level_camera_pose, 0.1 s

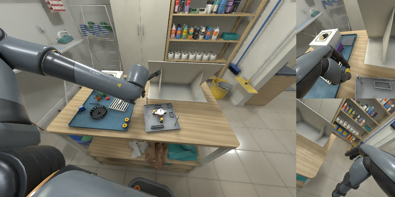R 488 140 133, 0 100 1, 25 -1 97, 96, tips 17 -13 122, 29 106 123, 6 107 125, -18 107 121. L -37 385 415, 24 97 9, 58 -7 -81, 1, tips 16 -35 124, 25 -59 125, 6 -44 66, -13 -42 58. Base. Head 15 45. Camera 512, 0 71 70, 100 0 0
R622535283500600501525499597096t500500500i500500500m500500500r500500500 L491596354524597509558493419001t500500500i500500500m500500500r500500500 B500500500 E500500

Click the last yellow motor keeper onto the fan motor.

L503594350524597509558493419000t502491497i499509497m500500498r500500499
